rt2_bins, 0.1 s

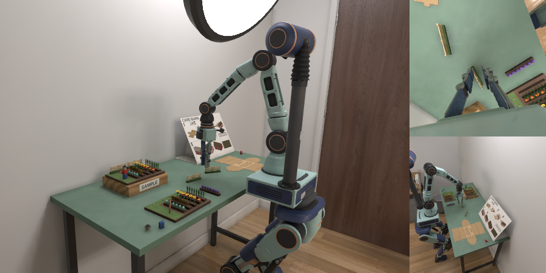R 388 83 99, 0 1 -100, -93 37 0, 26. Base. Camera -480 1224 554, 59 -77 -22, -79 -62 3

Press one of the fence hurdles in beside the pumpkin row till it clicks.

0 134 110 128 128 128 123 206 128 128 128
